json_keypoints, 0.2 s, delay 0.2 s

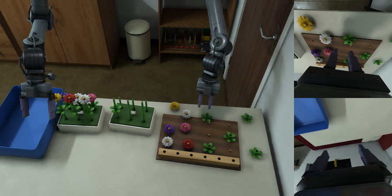R 450 -219 1041, 57 0 -82, 0 100 0, 94. L 207 421 868, 34 -5 -94, 15 99 0, 34. Base. Camera 964 294 1787, -64 -12 -76, -12 99 -5
{"right": {"points": [381.0, -219.0, 1139.8, 449.8, -276.1, 1041.6, 449.5, -162.1, 1041.2]}, "left": {"points": [167.1, 427.8, 981.1, 211.6, 448.1, 868.2, 203.2, 394.5, 868.3]}, "base": [0.0, 0.0, 0.000]}

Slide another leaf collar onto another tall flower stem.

{"right": {"points": [381.2, -219.2, 1139.9, 450.1, -276.4, 1041.7, 449.7, -162.4, 1041.3]}, "left": {"points": [160.9, 449.9, 956.9, 205.0, 470.8, 844.0, 197.1, 417.1, 844.0]}}
